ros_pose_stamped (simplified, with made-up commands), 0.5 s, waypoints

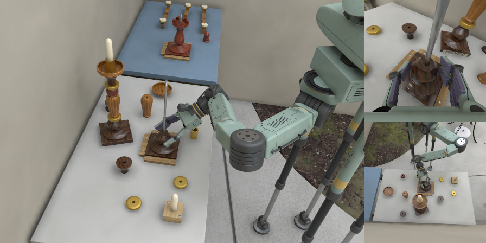R 702 -147 70, 78 9 -61, 19 -97 11, 68. Camera 892 771 978, -20 -72 -66, -98 21 7
pose: {position: {x: 0.7016, y: -0.1471, z: 0.0701}, orientation: {x: 0.891, y: 0.113, z: 0.439, w: 0.007}}
gripper: {position: 0.0683}

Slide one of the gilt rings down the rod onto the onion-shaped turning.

pose: {position: {x: 0.6915, y: -0.1471, z: 0.0717}, orientation: {x: 0.891, y: 0.113, z: 0.439, w: 0.007}}
gripper: {position: 0.0783}
